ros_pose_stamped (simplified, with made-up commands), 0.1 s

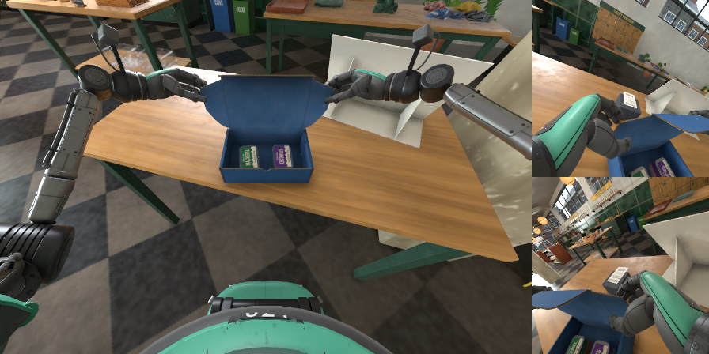R 616 -173 996, 0 88 -47, 100 -1 -1, 35, tips 15 22 124, 21 72 125, 4 72 126, -12 73 122, -28 75 110. L 619 172 997, 0 -88 -47, -100 -1 1, 35, tips 15 -22 124, 21 -72 125, 4 -72 126, -13 -72 122, -28 -75 109. Base. Head 0 46. Camera 143 0 1263, 58 0 -81, 0 -100 0
right_pose: {position: {x: 0.6157, y: -0.1730, z: 0.9960}, orientation: {x: -0.611, y: -0.602, z: -0.361, w: 0.366}}
right_gripper: {position: 0.0351}
right_thumb: {thumb_x: 0.0149, thumb_y: 0.0217, thumb_z: 0.1241}
right_index: {index_x: 0.0208, index_y: 0.0716, index_z: 0.1253}
right_middle: {middle_x: 0.0037, middle_y: 0.0721, middle_z: 0.1255}
right_ring: {ring_x: -0.0124, ring_y: 0.0725, ring_z: 0.1217}
right_little: {little_x: -0.0275, little_y: 0.0745, little_z: 0.1097}
left_pose: {position: {x: 0.6187, y: 0.1724, z: 0.9973}, orientation: {x: 0.609, y: -0.603, z: 0.363, w: 0.365}}
left_gripper: {position: 0.0350}
left_thumb: {thumb_x: 0.0152, thumb_y: -0.0219, thumb_z: 0.1244}
left_index: {index_x: 0.0206, index_y: -0.0720, index_z: 0.1252}
left_middle: {middle_x: 0.0041, middle_y: -0.0717, middle_z: 0.1256}
left_ring: {ring_x: -0.0127, ring_y: -0.0723, ring_z: 0.1217}
left_little: {little_x: -0.0278, little_y: -0.0747, little_z: 0.1090}
base: {forward: 0.0000, left: 0.0000, turn_left: 0.000}
head: {pan: -0.001, tilt: 0.801}

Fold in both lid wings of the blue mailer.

right_pose: {position: {x: 0.6158, y: -0.1731, z: 0.9960}, orientation: {x: -0.611, y: -0.602, z: -0.361, w: 0.366}}
right_gripper: {position: 0.0258}
right_thumb: {thumb_x: 0.0149, thumb_y: 0.0257, thumb_z: 0.1241}
right_index: {index_x: 0.0208, index_y: 0.0666, index_z: 0.1253}
right_middle: {middle_x: 0.0037, middle_y: 0.0661, middle_z: 0.1255}
right_ring: {ring_x: -0.0125, ring_y: 0.0675, ring_z: 0.1217}
right_little: {little_x: -0.0275, little_y: 0.0705, little_z: 0.1097}
left_pose: {position: {x: 0.6187, y: 0.1725, z: 0.9972}, orientation: {x: 0.609, y: -0.603, z: 0.363, w: 0.365}}
left_gripper: {position: 0.0242}
left_thumb: {thumb_x: 0.0152, thumb_y: -0.0279, thumb_z: 0.1244}
left_index: {index_x: 0.0206, index_y: -0.0680, index_z: 0.1252}
left_middle: {middle_x: 0.0041, middle_y: -0.0657, middle_z: 0.1256}
left_ring: {ring_x: -0.0127, ring_y: -0.0673, ring_z: 0.1217}
left_little: {little_x: -0.0278, little_y: -0.0687, little_z: 0.1090}
base: {forward: 0.0001, left: 0.0000, turn_left: 0.000}
